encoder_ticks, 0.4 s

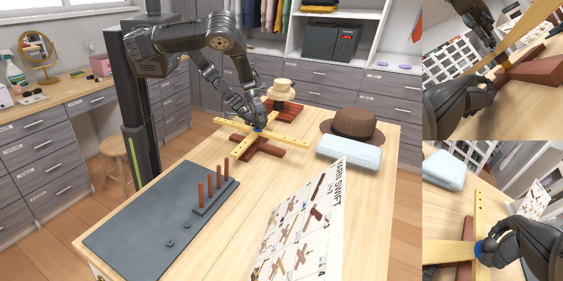R joints 105 11 -139 98 75 -72 146, 519 -137 118, -1 -1 -100, 55 -84 0, 36, tips 15 15 104, 20 63 105, 5 65 105, -8 36 47, -18 35 42. L joints 28 25 -66 85 0 -13 46, 506 -28 -2, 29 -41 -86, -68 54 -49, 0, tips 28 -66 79, 24 -93 102, 4 -33 54, -8 -32 49, -18 -32 46. Torso joints 841. Base. Camera 499 -1090 629, -16 83 -54, 98 18 -1
3248,2176,465,3158,2907,1225,3708,36,15,15,104,20,63,105,5,65,105,-8,36,47,-18,35,42,2366,2338,1297,3014,2052,1900,2576,0,28,-66,79,24,-93,102,4,-33,54,-8,-32,49,-18,-32,46,841,0,0,2048

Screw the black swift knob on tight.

3209,2425,526,3319,2492,1445,3255,43,12,11,104,20,67,105,5,67,105,-8,34,51,-17,33,49,2371,2337,1289,3008,2058,1892,2578,0,28,-66,79,21,-79,106,4,-33,54,-8,-32,50,-18,-32,46,840,0,0,2048
